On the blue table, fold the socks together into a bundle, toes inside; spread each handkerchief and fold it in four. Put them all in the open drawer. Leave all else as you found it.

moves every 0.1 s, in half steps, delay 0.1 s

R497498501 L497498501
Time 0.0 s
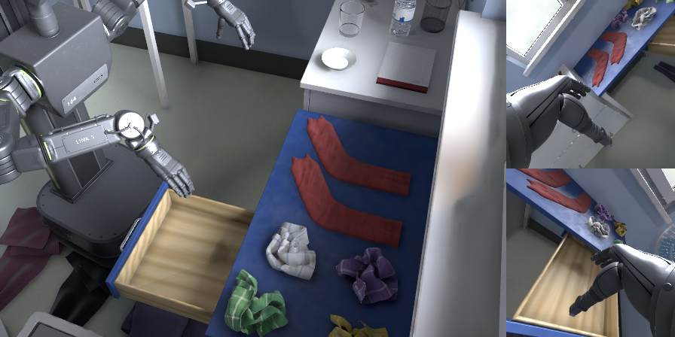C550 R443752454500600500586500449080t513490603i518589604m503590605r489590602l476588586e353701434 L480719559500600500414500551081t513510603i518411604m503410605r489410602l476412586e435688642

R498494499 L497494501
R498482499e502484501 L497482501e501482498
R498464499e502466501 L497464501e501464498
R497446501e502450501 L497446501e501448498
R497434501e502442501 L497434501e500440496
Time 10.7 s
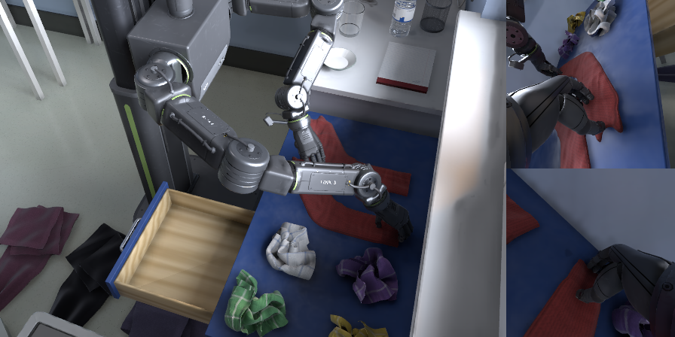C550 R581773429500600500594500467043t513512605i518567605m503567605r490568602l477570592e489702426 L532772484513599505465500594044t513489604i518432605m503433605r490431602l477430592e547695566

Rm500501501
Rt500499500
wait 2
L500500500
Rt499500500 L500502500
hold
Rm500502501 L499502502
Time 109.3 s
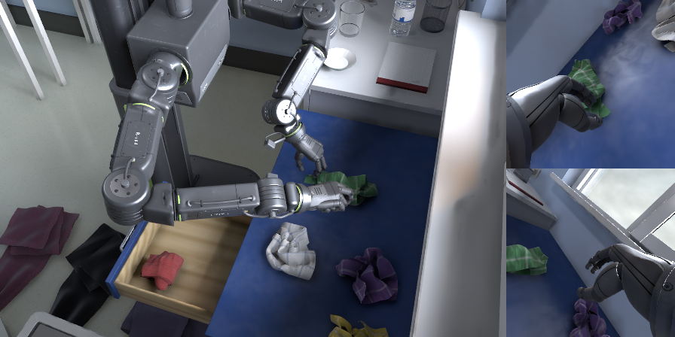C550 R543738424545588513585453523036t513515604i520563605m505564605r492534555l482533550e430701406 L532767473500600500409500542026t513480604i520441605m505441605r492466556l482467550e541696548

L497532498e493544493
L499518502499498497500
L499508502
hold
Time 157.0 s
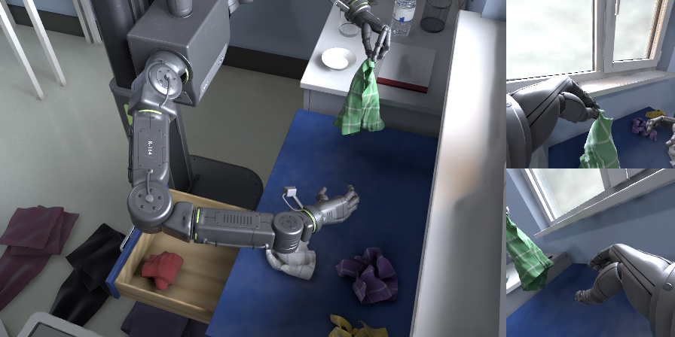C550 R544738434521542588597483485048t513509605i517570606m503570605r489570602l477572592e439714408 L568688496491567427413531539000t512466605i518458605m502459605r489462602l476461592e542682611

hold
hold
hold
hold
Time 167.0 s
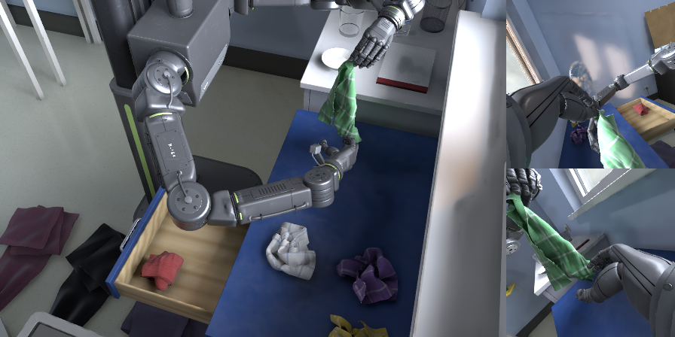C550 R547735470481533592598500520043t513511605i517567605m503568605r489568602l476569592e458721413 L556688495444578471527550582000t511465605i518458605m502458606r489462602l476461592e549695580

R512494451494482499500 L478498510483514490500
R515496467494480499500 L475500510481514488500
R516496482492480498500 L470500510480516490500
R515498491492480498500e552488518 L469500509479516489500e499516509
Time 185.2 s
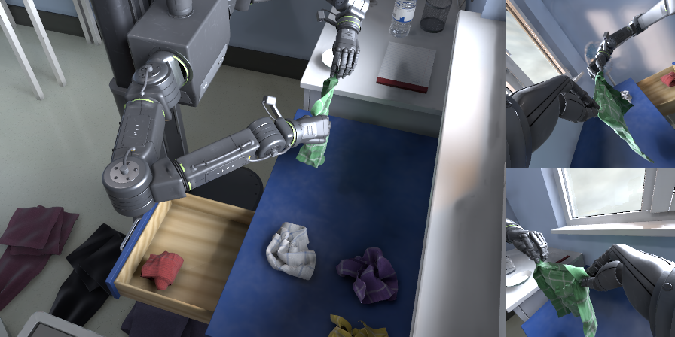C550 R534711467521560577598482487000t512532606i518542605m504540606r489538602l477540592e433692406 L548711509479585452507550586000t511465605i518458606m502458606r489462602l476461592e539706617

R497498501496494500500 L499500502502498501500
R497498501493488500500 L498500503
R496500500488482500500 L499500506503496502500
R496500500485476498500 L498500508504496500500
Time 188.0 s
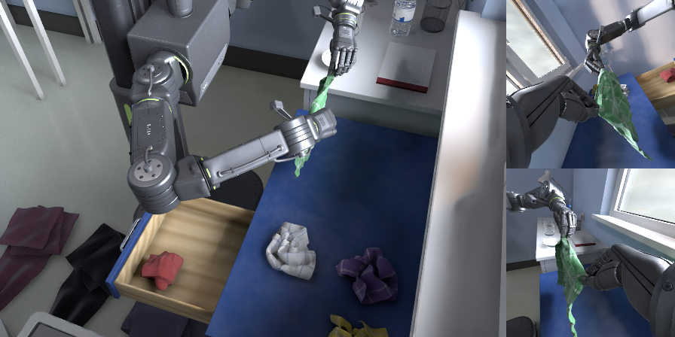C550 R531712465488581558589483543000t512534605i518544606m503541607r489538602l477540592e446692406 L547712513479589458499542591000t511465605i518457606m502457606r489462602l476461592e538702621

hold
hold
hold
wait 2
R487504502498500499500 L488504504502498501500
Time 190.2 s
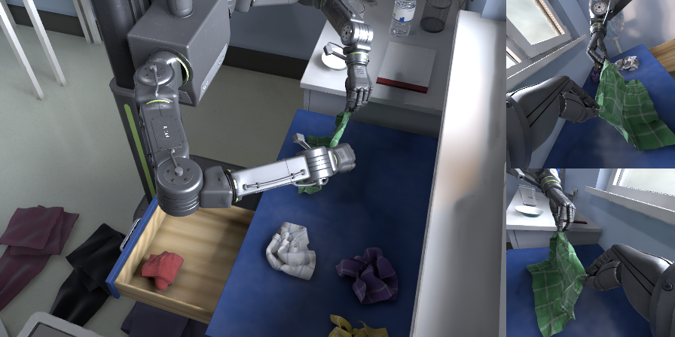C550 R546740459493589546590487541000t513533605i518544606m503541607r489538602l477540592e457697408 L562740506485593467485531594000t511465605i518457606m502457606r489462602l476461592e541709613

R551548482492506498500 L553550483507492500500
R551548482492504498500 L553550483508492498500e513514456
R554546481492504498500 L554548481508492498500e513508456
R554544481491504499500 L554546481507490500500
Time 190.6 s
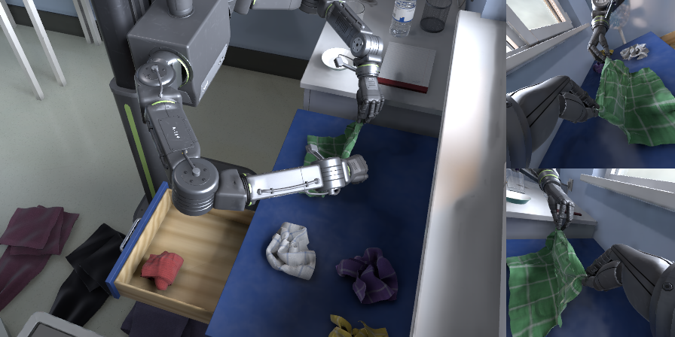C550 R554749456494590542591487539000t513533605i518544606m503541607r489538602l477540592e464701411 L571749503486594470481527594000t511465605i518457606m502457606r489462602l476461592e542712607

R556542481489504498500 L556544481507490500500
R556542481489504498500e550516529 L556544481507490500500
R556542481490504496500e556514532 L558544482507490500500
R556542481490506496500e556518535 L558542482507490500500
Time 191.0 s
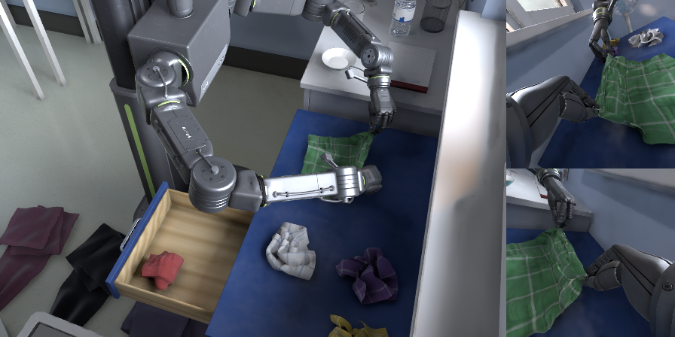C550 R564756453495592538592489539000t513533605i518544606m503541607r489538602l477540592e472704415 L580756500487596473476523594000t511465605i518458606m502457606r489462602l476461592e544714599

R558540479489506498500 L558540482507490500500
R558540479489506498500 L558540482507490500500
R558540479489504498500 L559542480509490501500
R558540479489504498500 L559542480509490501500
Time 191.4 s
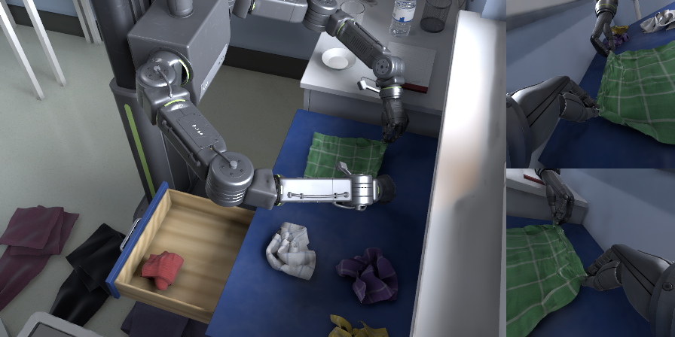C550 R574763450497594533592490537000t513533605i518544606m503541607r489538602l477540592e481707420 L590763497487596477471519594000t511465605i518458606m502457606r489462602l476461592e545716589

R556538481489504498500 L556540481510490499500
R547532484490504496500 L547534484507490500500
R533524488492504498500 L535526489506492499500
R520514491
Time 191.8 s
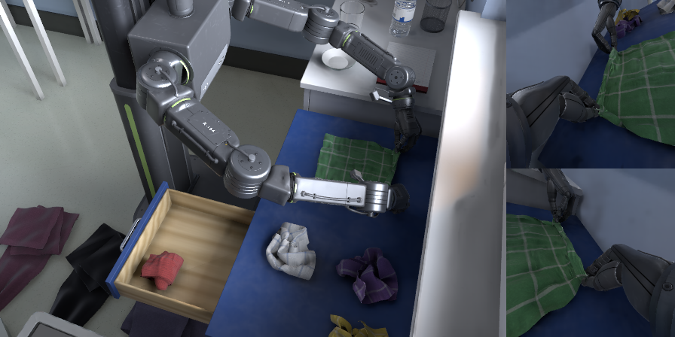C550 R583769447498596529593491537000t513533605i518544606m503541607r489538602l477540592e490711429 L599769493488597480466515593000t511465605i518458606m502457606r489462602l476461592e545718576

hold
hold
hold
hold
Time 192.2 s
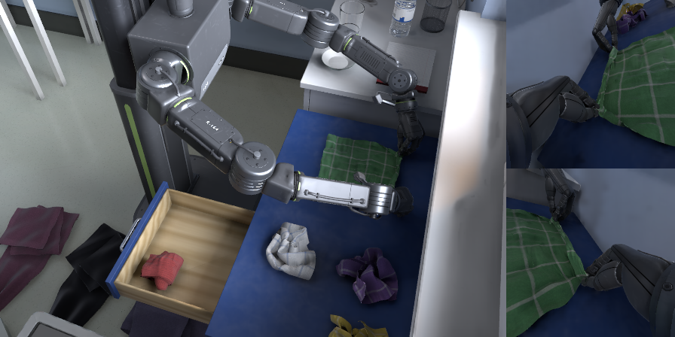C550 R585771446499596527593491536000t513533605i518544606m503541607r489538602l477540592e493713432 L601771493488597481465514593000t511465605i518458606m502457606r489462602l476461592e544718571

hold
R496498500 L497502505t504478490i498514494r500499500l500499500
R493500500t502516493i499492496m500498497r500505501l499504500 L498502508t503487494i499507497m502502497r500494501l499495501
R489502498t501499498i500507500m499512500r499515501l498515501 L496504510t502504499i500493500m501492499r499488501l498487501
R489504498t500486499i500515499m500516499r499519500l499520501 L496504510t502516500i500484501m501487500r500480500l499481501
R490502496t499482500i500516499r500519500l500516500 L495502509t503517500i499482499m501485499r500486500l501481500
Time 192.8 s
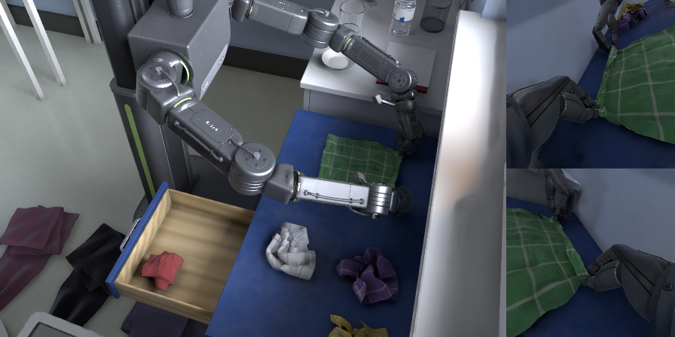C550 R584771446499596527593491536000t513535604i518546606m503543606r489543603l476544592e492713432 L601771493488598481465514593000t510466604i518457606m503454606r489457603l476456593e544719572

R491500499i500512499m501512499r501510499l501507499 L493500507t501515501i499485499r501492499l502489499
R491498499t500493500i500505500m500506500l501505499 L493500507t500507500i500494499m500495499r501494499l502495499
R491498499i500500501 L495500509t500502500
R489498498i500499500 L495500509i500501500
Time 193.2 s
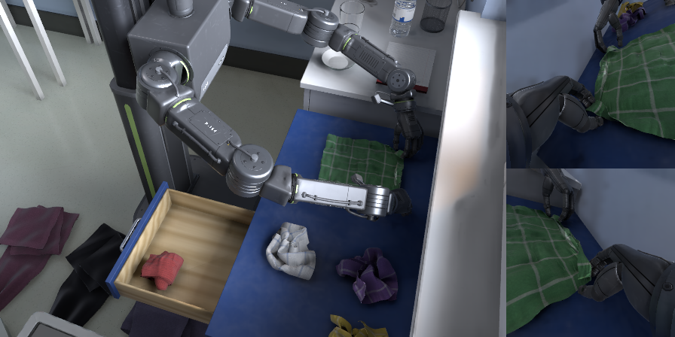C550 R583771445499596527593491536029t512518604i518561605m504559605r489560602l476559592e491713431 L600772494489598481465514593030t513482605i517439605m504440605r489443602l477439592e544719574

L495498509i500501500
R493498500 Lt500499500
R494498501t500501500
hold
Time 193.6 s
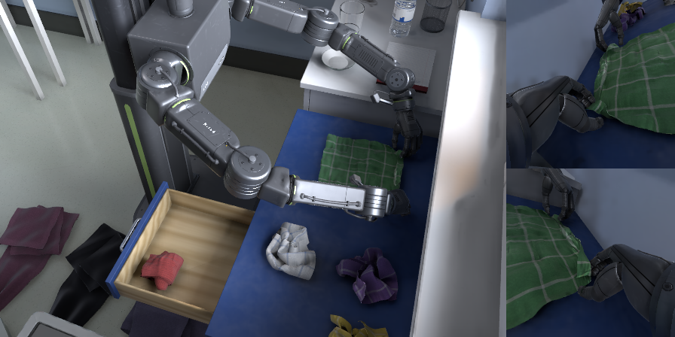C550 R582772444499596527593491535029t513518604i518560605m503560605r489560602l477562592e490713430 L600772495489598481465514593030t513482604i517440605m503440605r490439602l477438592e544719575

hold
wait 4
L496498500
hold
hold
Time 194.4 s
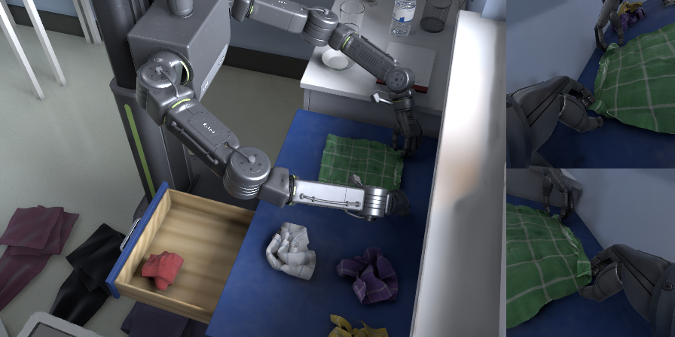C550 R582772444499596527593491535029t513519604i518560605m503560605r489560602l477562592e490713429 L600772495488598481465514593029t513481604i518440605m503440605r490439602l477438592e544719575

hold
R498482499 L500482504
R499466494 L502464508
R497444486 L506442513
R494430482497502501500e493458481 L507428519502496501500e511460521
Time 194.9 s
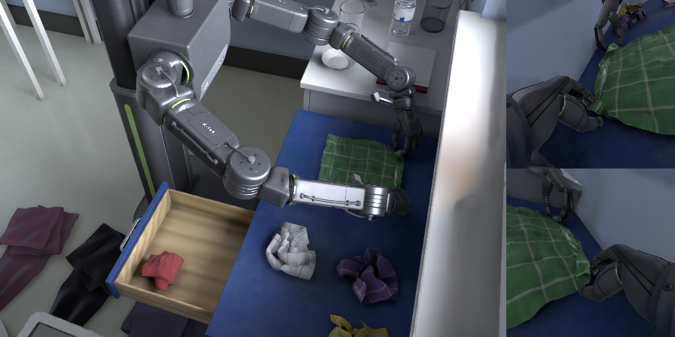C550 R582770444499596527593491536029t513519604i518560605m503560605r489560602l477562592e490712429 L600770496489598481465514593029t513481604i518440605m503440605r490439602l477438592e545719576

R489424479493508500500e483446473 L504424521506488499500e514452534
R484428481490514501500 L500428526508480498500e513446543
R480442483486520501500 L494440525511472497500
R480456487485522502500 L492454521512468496500
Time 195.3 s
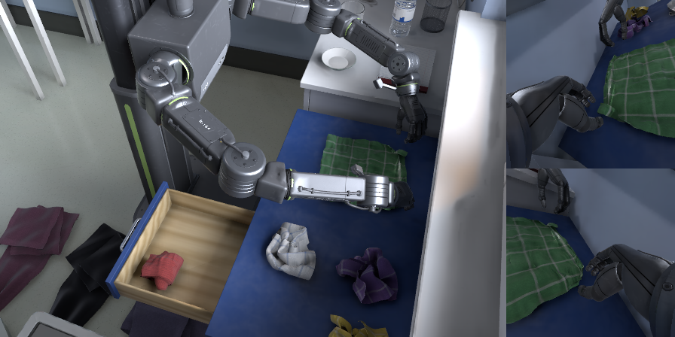C550 R581759441499597524594493532029t513519604i518560605m503560605r489560602l477562592e487704424 L601759499490598483460512591029t513481604i518440605m503440605r490439602l477438592e547711582

R481468493482522503500 L490468517512466496500
R482476496482522503500 L489476514512466496500
R482482496482524503500 L487482513514466497500
R482486498483524501500 L487484510514466497500
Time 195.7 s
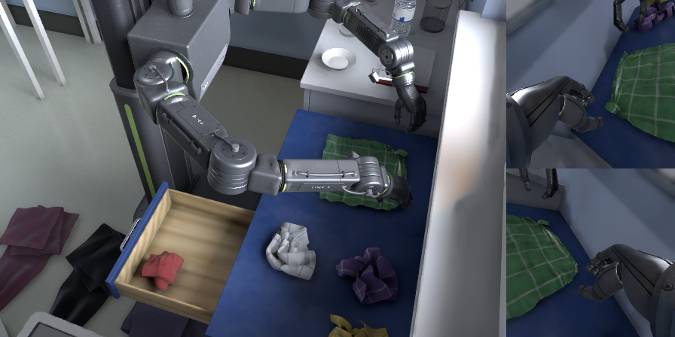C550 R578753438501599515598496521029t513519604i518560605m503560605r489560602l477562592e482695420 L600753502495599489444507583029t513481604i518440605m503440605r490439602l477438592e548703588

R482488498483524501500 L487488510514466497500
R481492500483522501500 L487490510514466497500
R485494502485518502500 L488494509512472496500
R487496502489514503500 L490496505509478496500
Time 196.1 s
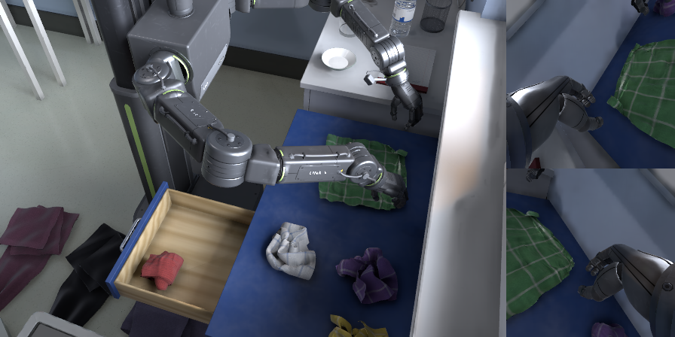C550 R575751438501600505600499508029t513519604i518560605m503560605r489560602l477562592e481688419 L598751504498600496429502571029t513481604i518440605m503440605r490439602l477438592e548698589

L493498503506486499500
R494498501497504501500 L496498502
hold
hold
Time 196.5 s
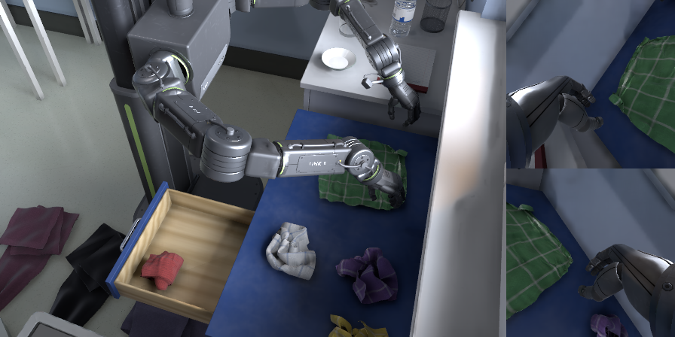C550 R574751437500600500600500502029t513519604i518560605m503560605r489560602l477562592e481685420 L597750505500600500423500563029t513481604i518440605m503440605r490439602l477438592e548697588

hold
R507500507500504500500i500501500 L499500494500494500500t500499500m500499500r500501500
R519504512500510500500i500499500e525496520 L501504487500486500500t499500500m500501500e502496478
R531510519500514500500 L504510479500478500500t499500500
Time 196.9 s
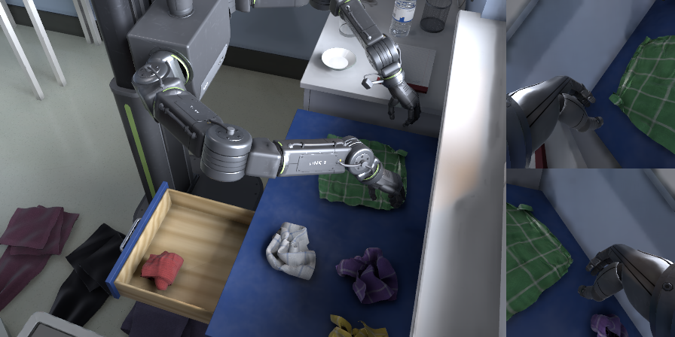C550 R575751438500600500600500500029t513519604i518561605m503560605r489560602l477562592e481685420 L597750504500600500421500562029t513481604i518440605m503439605r490439602l477438592e548697588

R542514523500518500500i500499500 L508516472501470498500t500501500
R547522527500520500500 L508522468499466497500t501500500
R549530528500522500500 L508532465499464497500
R549544528498520499500 L509544463498466499500
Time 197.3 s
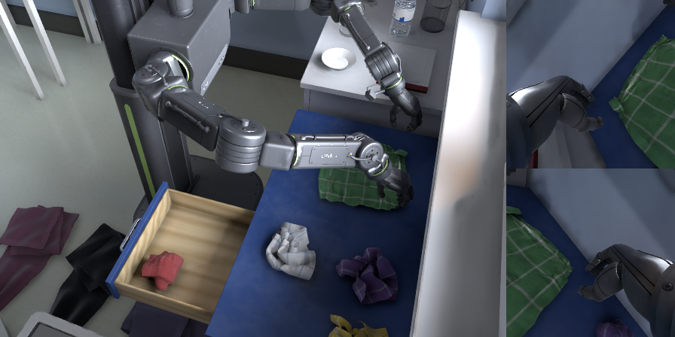C550 R581754441500600500600500490028t513519604i518559605m503560605r489560602l477562592e488685425 L599753500500600500412500548028t513481604i518440605m503441605r490440602l477438592e549697581

R544556527498518499500 L509556466500470500500
R536568522498512499500 L508568472500480500500
R524572517 L506574478
R513566510e525544532 L503566488e491536461
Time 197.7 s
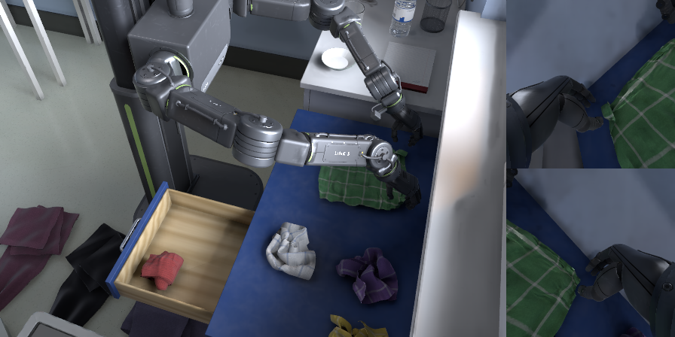C550 R589763445499600500598501481028t513519604i518559605m503560605r489560602l477562592e496691433 L601763494500600500406500534028t513481604i518440605m503441605r490440602l477438592e548702571

R505550508501502498500 L500552493t499500500
R500530504 L497530498
L497514501
hold
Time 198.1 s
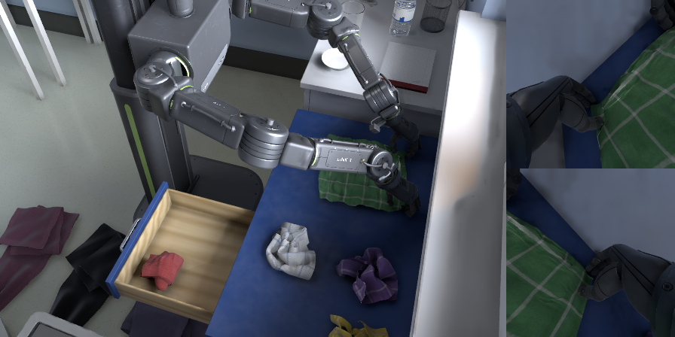C550 R590771446500600500598500480028t513519604i518559605m503560605r489560602l477562592e499696437 L601771493500600500406500533028t512481604i518440605m503441605r490440602l477438592e546707567

hold
hold
R493502503 L497496498
R491504504498498499500 L496496495
L496496495500498500500
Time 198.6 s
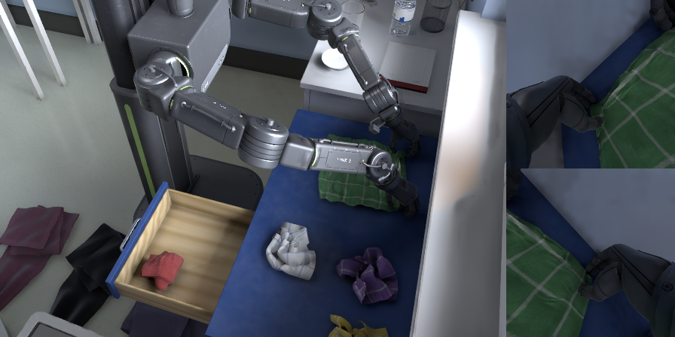C550 R590772446500600500598500480028t513519604i518559605m503560605r489560602l477562592e499697437 L601772492500600500406500533028t512481604i518440605m503441605r490440602l477438592e546707567

R493500503 L497496498
hold
hold
hold
R497502501
